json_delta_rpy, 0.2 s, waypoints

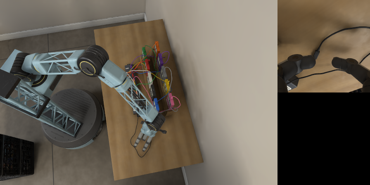R 57 -769 53, -6 14 -99, -100 0 6, 31, tips 0 -28 158, 30 124 157, 0 26 160, -30 123 159. Base. Camera -185 -818 1420, 32 14 -94, 39 -92 0

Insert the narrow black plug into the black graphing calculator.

{"arm": {"position": {"x": 5.6, "y": 1.7, "z": -7.4}, "rotation": {"roll": 0.0, "pitch": 0.0, "yaw": -14.9}, "thumb": {"thumb_x": 0.0, "thumb_y": -0.1, "thumb_z": 0.7}, "index": {"index_x": 0.0, "index_y": 0.3, "index_z": -0.3}, "middle": {"middle_x": 0.0, "middle_y": 0.9, "middle_z": -0.2}, "ring": {"ring_x": 0.0, "ring_y": 2.6, "ring_z": -2.5}}, "base": {"forward": 0.3, "left": 0.0, "turn_left": 0.0}}
